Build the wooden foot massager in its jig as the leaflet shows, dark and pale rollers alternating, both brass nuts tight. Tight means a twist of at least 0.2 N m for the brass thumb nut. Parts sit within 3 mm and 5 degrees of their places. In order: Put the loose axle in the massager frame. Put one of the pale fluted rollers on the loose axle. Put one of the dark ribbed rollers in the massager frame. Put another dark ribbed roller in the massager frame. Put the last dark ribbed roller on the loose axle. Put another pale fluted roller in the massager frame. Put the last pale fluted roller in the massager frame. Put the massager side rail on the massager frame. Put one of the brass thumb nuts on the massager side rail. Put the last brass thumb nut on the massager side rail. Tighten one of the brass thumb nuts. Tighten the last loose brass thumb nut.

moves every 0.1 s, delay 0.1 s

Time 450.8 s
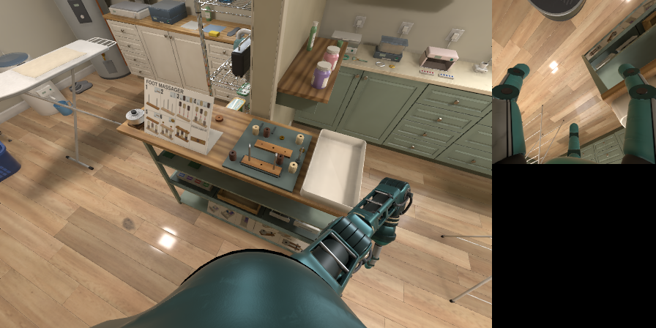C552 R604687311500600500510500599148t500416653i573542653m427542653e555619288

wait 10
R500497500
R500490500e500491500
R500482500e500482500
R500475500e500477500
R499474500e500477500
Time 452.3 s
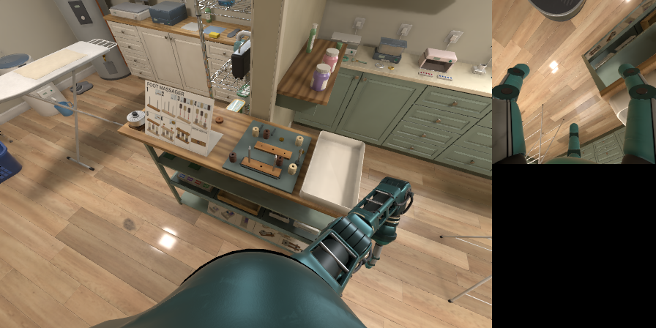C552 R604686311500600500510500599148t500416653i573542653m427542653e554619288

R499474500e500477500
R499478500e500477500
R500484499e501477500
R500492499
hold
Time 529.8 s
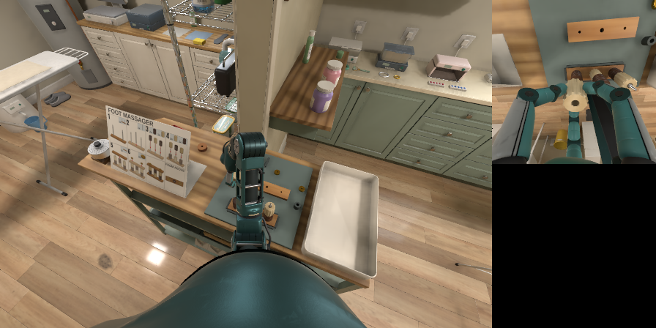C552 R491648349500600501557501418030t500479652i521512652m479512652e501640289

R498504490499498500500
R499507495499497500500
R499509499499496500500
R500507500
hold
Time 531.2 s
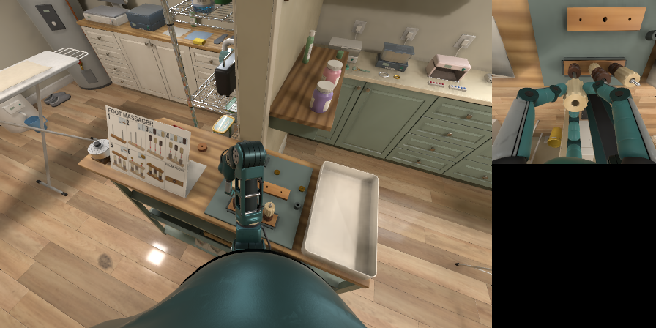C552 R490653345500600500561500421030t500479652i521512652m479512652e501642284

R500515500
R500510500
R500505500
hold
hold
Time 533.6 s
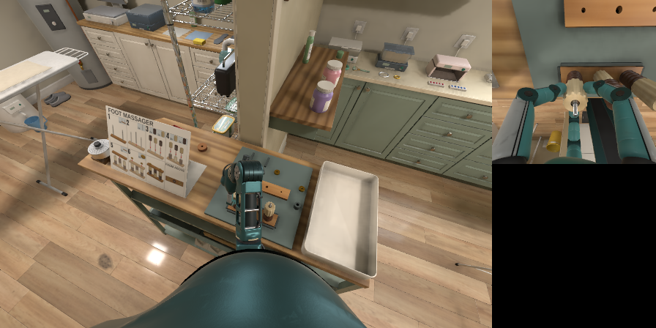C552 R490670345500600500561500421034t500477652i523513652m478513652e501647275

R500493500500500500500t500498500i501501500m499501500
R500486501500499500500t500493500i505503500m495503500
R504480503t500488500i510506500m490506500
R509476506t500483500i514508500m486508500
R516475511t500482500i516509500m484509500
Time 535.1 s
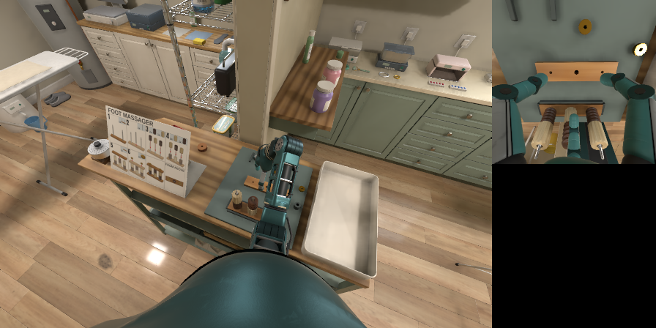C552 R520672367500600499561500421094t500445652i548528652m452528652e515636294

R505519504
R502511501
hold
R500500500
hold
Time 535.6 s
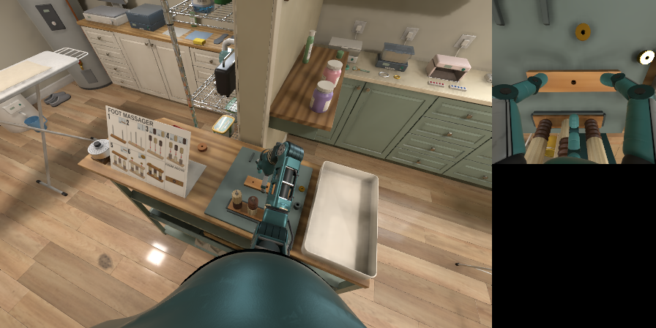C552 R522678368500600500561500421094t500445652i548528652m452528652e515636293

hold
R501515503500499500500
R501529505
R501534504
R500528502
R500517500
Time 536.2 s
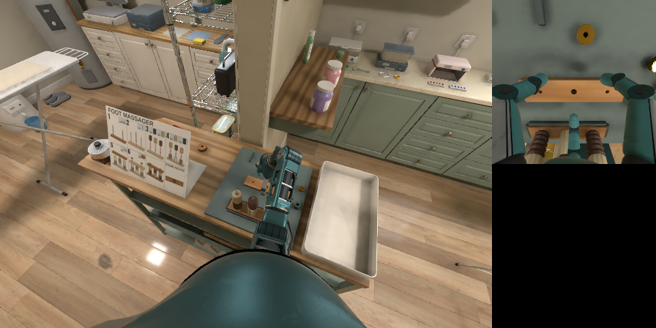C552 R522688370500600499562500422094t500445652i548528652m452528652e515636293

hold
hold
hold
hold
Rt500509500i492496500m509495500
Rm511494501
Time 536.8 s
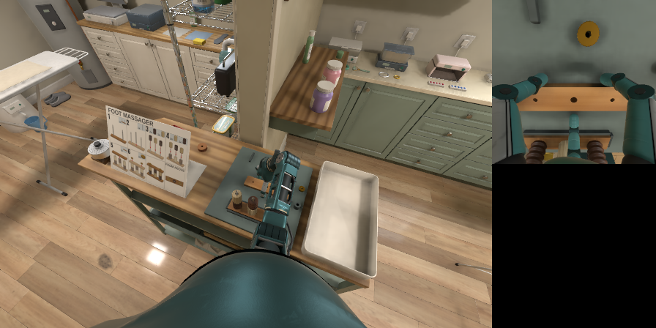C552 R522691370500600500562500422094t500445652i548528652m452528652e515637293

Rm511494501
Rm510494501
Rm510494500
Rt500501500m510494499
Rt500502499m512493498
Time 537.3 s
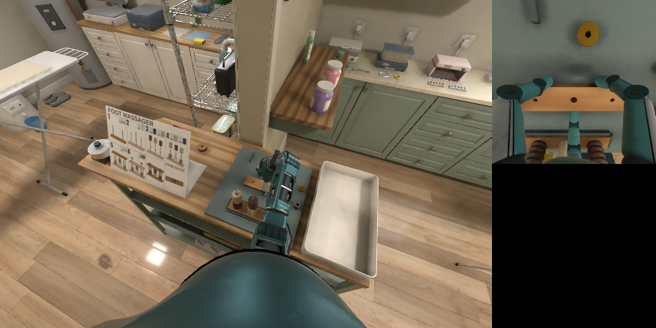C552 R522691370500600500562500422073t500453653i541524652m466520654e515637293

Rt500503499i498499500
Rt500504499i497498500
Rt500505500i496498500
Ri495497500m510494498
Rt500505501
R500499500
R500492500
R500484500
R500473500
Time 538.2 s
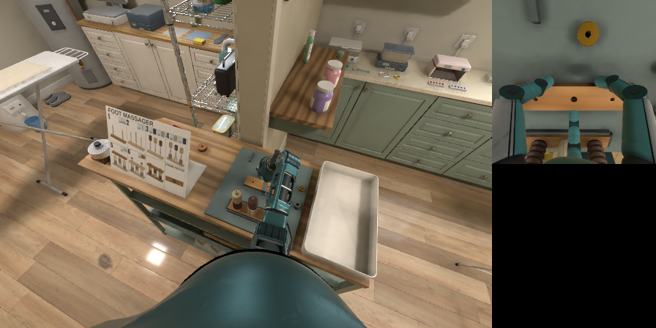C552 R522689370500600500562500422071t500454653i540523653m466520654e515637293

R499465498
R496456493
R493452487
R489453480
R485456475
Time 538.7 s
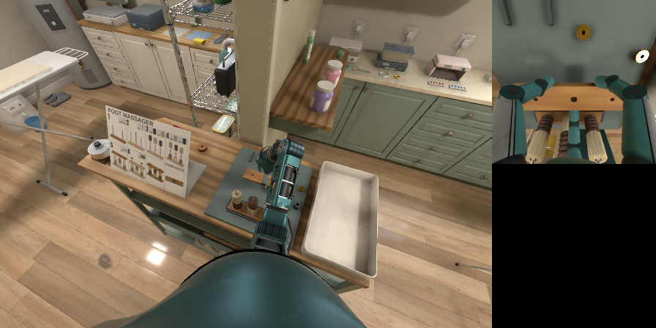C552 R520669366500600501562500422071t500455653i540523653m466520654e514637293

R481462467
R478469462499501500500
R478480462
R480489465
R484498471
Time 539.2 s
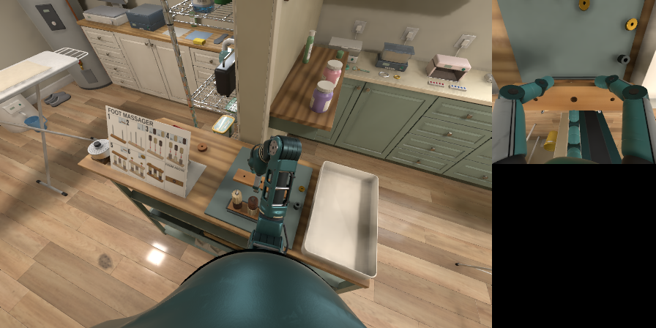C552 R511653349500600501561501421071t500455653i540523653m466520654e510641287

R487504477
R492508486
R495509492499499501500
R498506497
hold
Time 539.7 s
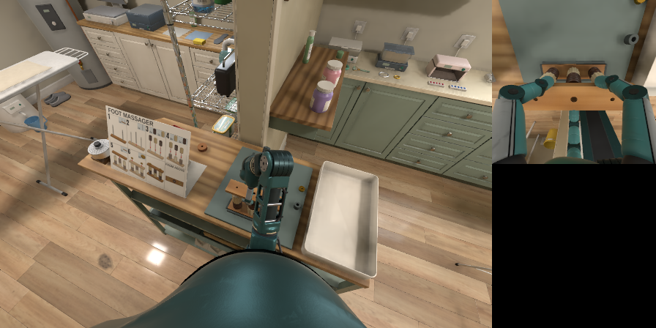C552 R506655340500600500562500422071t500455653i540523653m466520654e508644280

hold
hold
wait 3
R500501500
R500502501
R500504500501501500500
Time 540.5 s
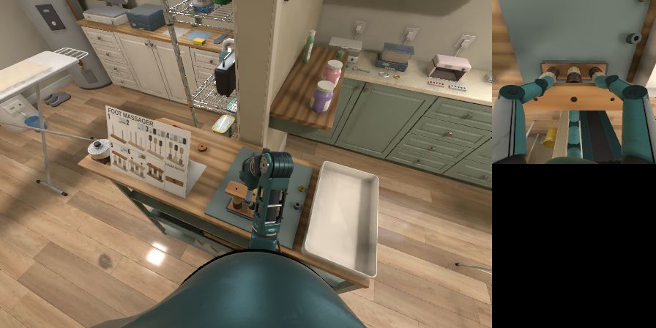C552 R506656340500600500562500422071t500455653i540523653m466520654e508644280

R500505500
R500503500500500500500
R500501500
hold
hold
hold
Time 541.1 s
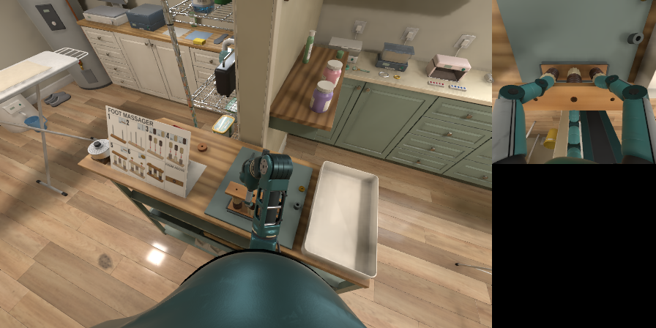C552 R506658341499600500562501421071t500455653i540523653m466520654e508645279

R500504500
R500508500
R500510500
R500509500
R500505500
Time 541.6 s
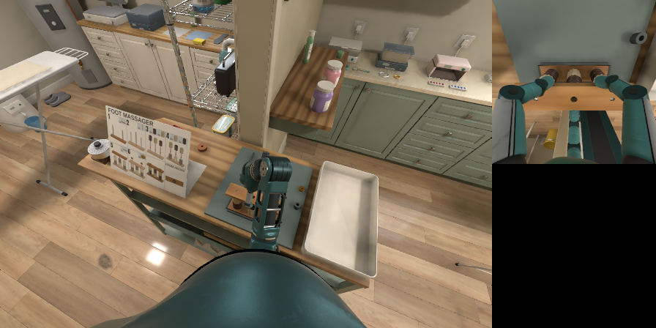C552 R506661341499600500562500421071t500455653i540523653m466520654e508645277

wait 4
Rt500499500i500500499m505497499
R500500500500499500500t500501500i499500500m501500500
Rt500499500i501500500m499500500
Rt500499500i501501500m499501500
Rt500497500i502501500m498501500
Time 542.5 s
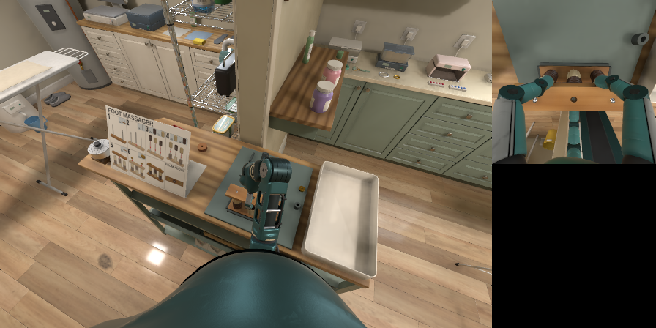C552 R506662341499600500562501422073t500454653i541523653m464521654e508646276

R500497500500501500500t500496500i503502500m498501500
R500484499t500492499i507504500m490506498
R500472500t500489499i511507500m486508498
R500477500t500492499
R500490500t500496500i505503500
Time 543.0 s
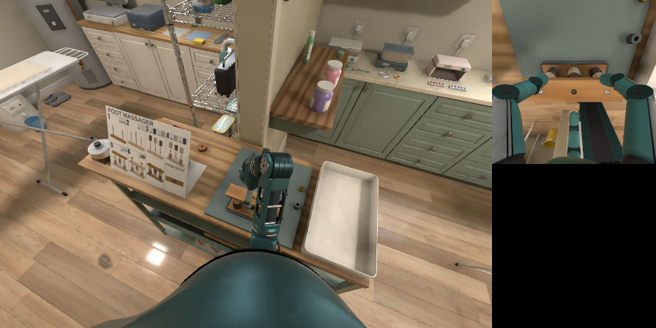C552 R506654341500600501562501421098t500442653i551529653m452528653e508644281

Ri499500500m498501500
hold
R500500501t500503500m503498500
R503500505t500509500i494497500m507496500
R506500510500501500500t500511500i490494500m510494500
R510501516500502500500t500510500i490494500m510494500
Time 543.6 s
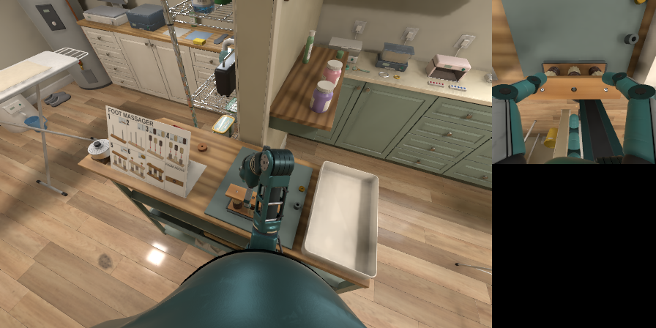C552 R507653342499600500562501421091t500447653i548528653m454527652e509643283

R512502520500502500500t500511500i490494500m510494500
R515503525500502500500t500512500i490494500m510494500
R517504528500503499500t500512500i489494500m510494500
R520507532500504499500t500513500i489494500m511494500
R520509534500503500500t500506500i489494500m510494500
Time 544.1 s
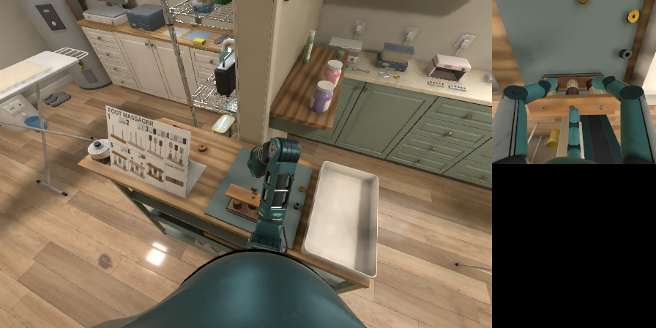C552 R514655354500600499558500419056t500465653i533519653m469518653e513638291

R521512534501503500500t500506500i495497500m505497500
R521514534501504500500t500501500m501499500
R520517533501504500500t500507498i494497498m506497498
R520519533501503500500t500502500i498499500m501499500
R519522530501503499500t500505499i494497498m506497498
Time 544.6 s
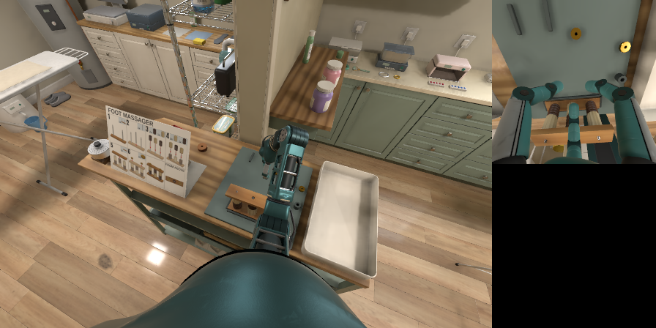C552 R523661370499600499553500415040t500472653i525515653m476514652e516632298

R517523528501504499500t500499501i500500501m499501501
R514523525501504500500
R512522522501503500500i502501501
R510520517501502500500
R508517513502502499500
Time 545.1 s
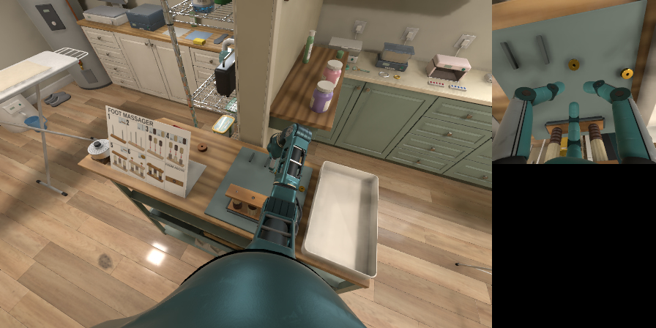C552 R531674384499600499548499412036t500474653i523513653m477513653e521623307

R505515508
R503512505501501500500
R501507502500501500500
hold
hold
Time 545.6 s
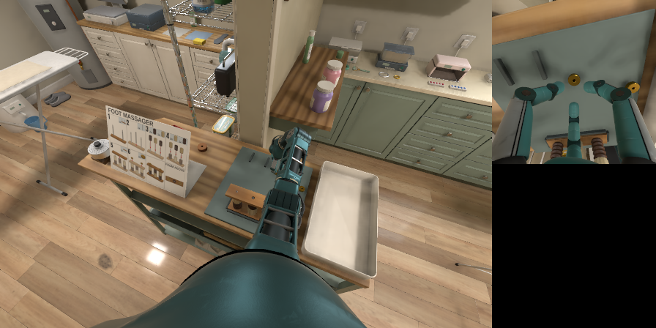C552 R534679387500600500546500411036t500474653i523513653m477513653e522621309

hold
hold
R501514502
R503527504
R502530503
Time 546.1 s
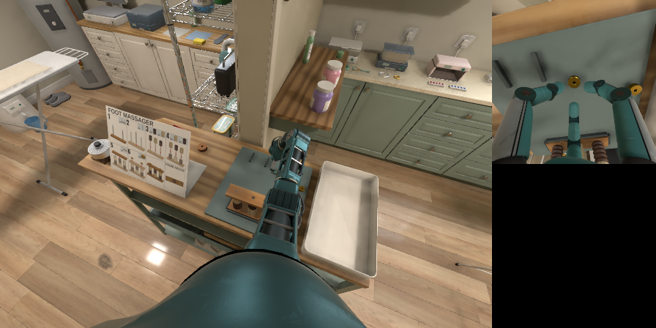C552 R534685388500600499546500411036t500474653i523513653m477513653e522620311

R502522502
R500513500
hold
hold
R500500500
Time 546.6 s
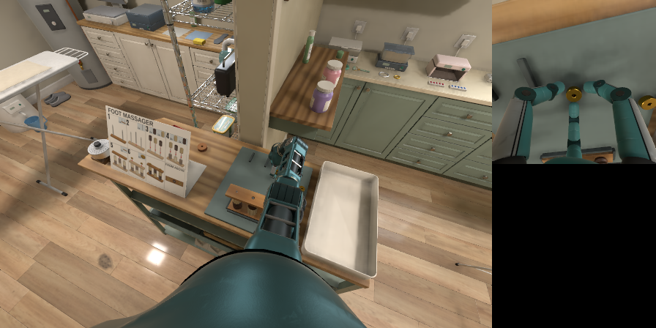C552 R534691388500600500546500411036t500474653i523513653m477513653e523617312

hold
hold
hold
hold
Rt500506500i495497500m505497500
hold
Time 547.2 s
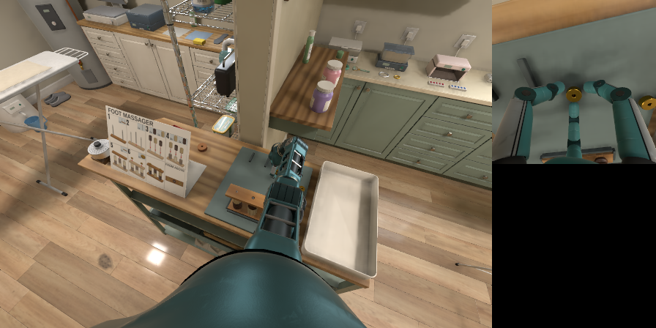C552 R534691389500600500546500411035t500475653i523513653m478513653e523617312

Rt500506500i495497500
Rt500506500i495497500m505497500
Rt500506500i495497500m505497500
Rt500501500i495497500m501500500
Rt500506498i494496497m507496497
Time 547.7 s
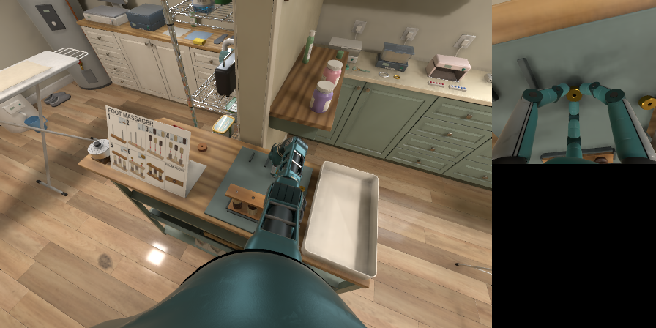C552 R534691389500600500546500411022t500481654i517510654m482510654e523617312

Rt500514493i483490490m518490490
Rt500519490i479488486m523487486
hold
hold
hold
R500497500
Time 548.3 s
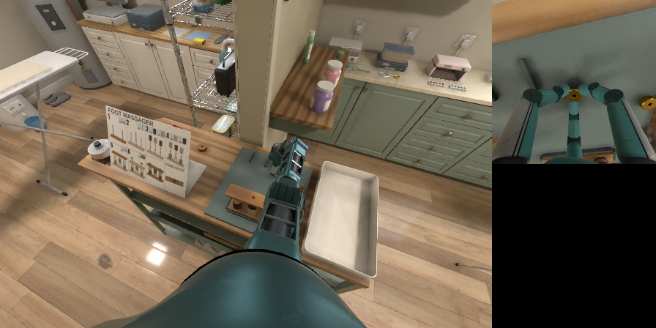C552 R534691388500600500546500411019t500483652i515509652m483510653e523617312

R500491500e500493499
R500483500e500484500
R500475501e500479499
R500473500e499481498
R500476499e500481498
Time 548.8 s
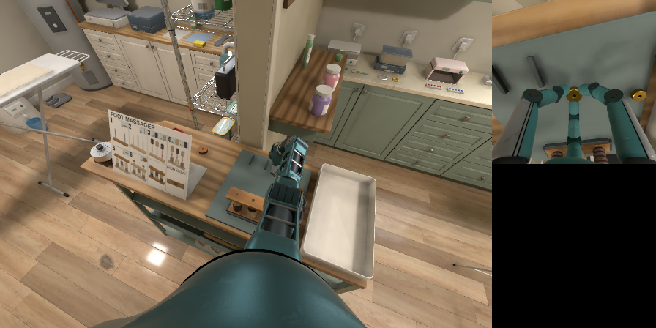C552 R534689389500600500546500411019t500483652i515509652m483510653e523619312

R500478500e500480499
R500481500e500479500
R500480500e500479500
R500483500e500477501
R500489500e501481502
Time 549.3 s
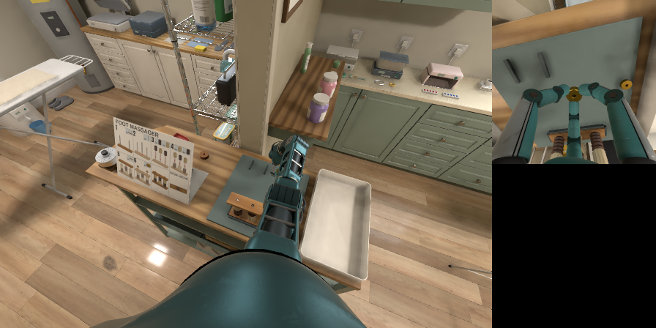C552 R534690389500600500546500411019t500483652i515509652m483510653e522618311

Re501490501
hold
hold
hold
R495497495500497500500
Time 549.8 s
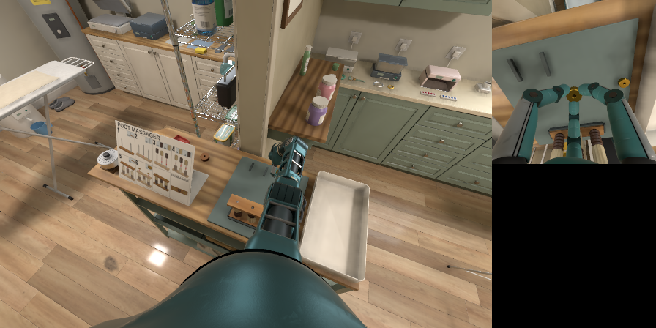C552 R534691388500600500546500411019t500483652i515509652m483510653e523618312

R488494489500493500500
R480491481500489500500
R475487476500486500500t500518491i478488487m523486486
R468484469500481500500t500520489i476487484m526485483
R463482464500478500500t500522487i473485481m528483480
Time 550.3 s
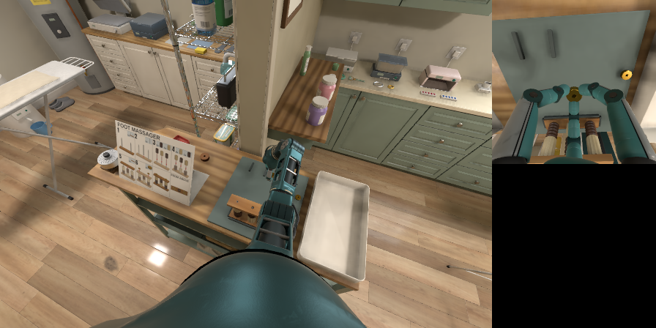C552 R524685379500600501563500423019t500483652i515509652m483510653e517630301

R460481461499476500500t500523487i472485480m529482479
R459480461499476501500i472485480
R459480461499476501500i472485480
R460482462499476500500
R462487464499476500500
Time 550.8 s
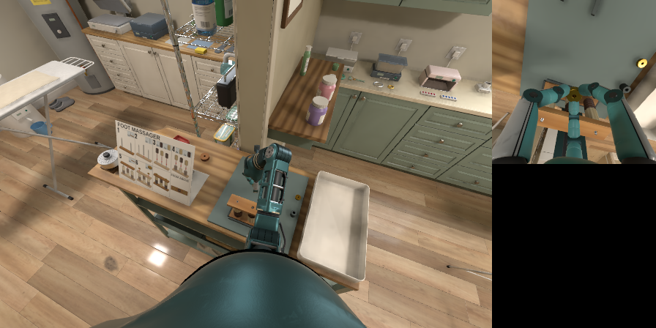C552 R504676359500600501589500455019t500483652i515509652m484509652e509640288

R466492468499476501500
R472497474498479501500
R478500480499482500500
R485504487499487500500
R491506492499491501500t500517491i478489487m523486486
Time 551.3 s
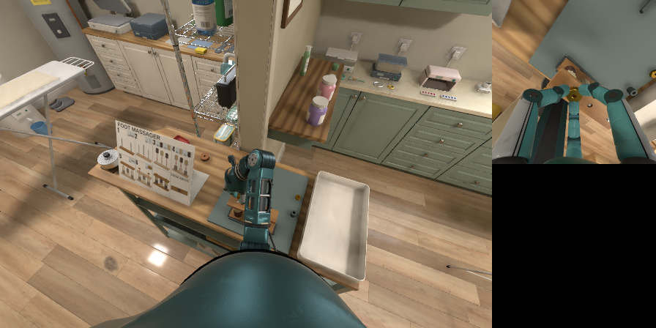C552 R491674346500600501599500487019t500483652i515509652m484509652e504643283

R496504496499495501500t500516492i480490488m521487487
R499502499i480490488m521487487
Ri480490488m521487487
hold
hold
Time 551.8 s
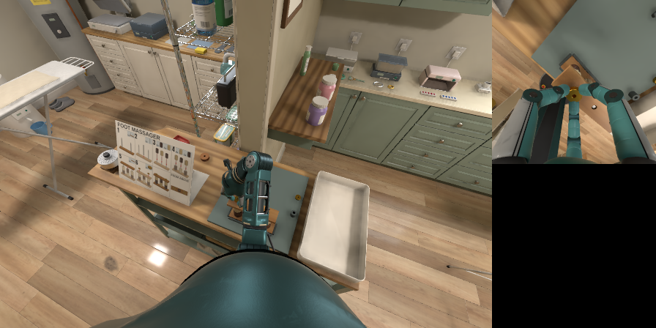C552 R490676345500600500600500492019t500483652i515509652m483510652e504643283

Ri479489488m521487487
Ri479489488m521487487
Ri479490488m521487487
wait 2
R499501500
R498503500i479490488m521487487
R499505500i479490488m521487487
R500506500i479490488m521487487
Ri479490488m521487487
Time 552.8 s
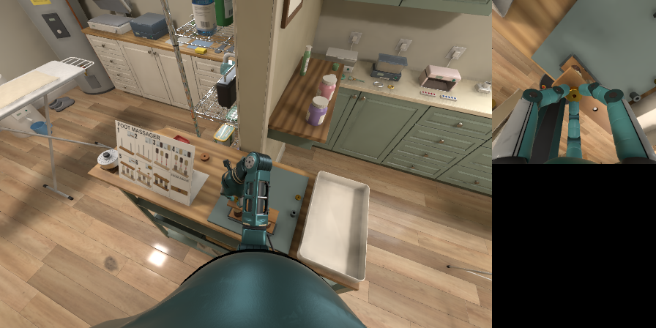C552 R490677345500600500600500491019t500483652i515509652m483510652e504643282

Ri479490488m521486487
R500501500t500519490i477488485m524485484
Rt500517492i479490488m521486487
Rt499518491i478489487m523486486
Rt499520489i475487484m525484483
Rt499522488i473486482m528483481
Rt499523487i472485480m529482479
R500501500500503500500t499522488i473486482m527483481
R500501500500522500500t499523487i472485481m529482480
R500501500500542500500i472485481m529482480
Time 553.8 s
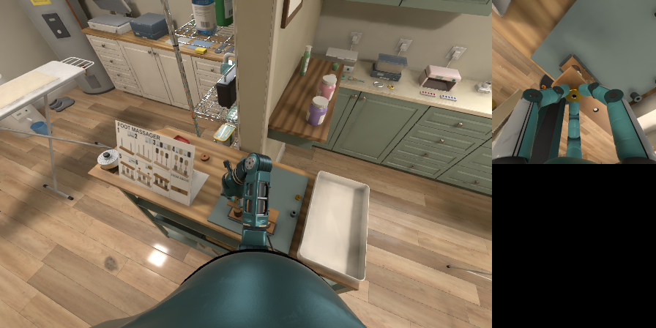C552 R490678345500600500599500488019t500483652i515509652m484509652e504644280

R500501500500554500500i472485481m529482480
R500501500500556500500i472485481m528482480
R500501500500557500500i472485481m528482480
R499500500500553500500i472485481m528482480
R499500500501535500500i472485481m528482480
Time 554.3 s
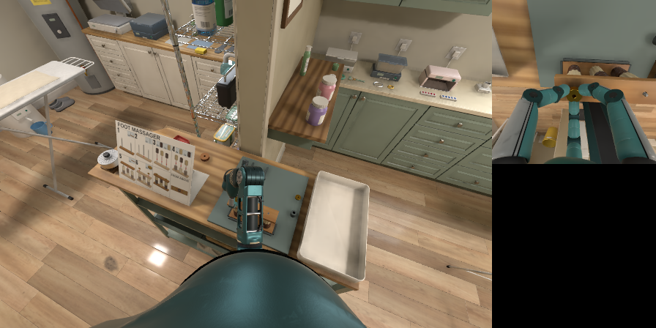C552 R490678345500600499558500418019t500483652i515509652m484509652e501648271

R499500500501515500500i472485481m528482480
Ri472485480m528482479
Rt499521489i474487484m526484483
Rt500513493i483492490m517489490
Rt500505498i494497497m506496497
R499500500500499500500t500499500i501500500m499500500
Rt500499500
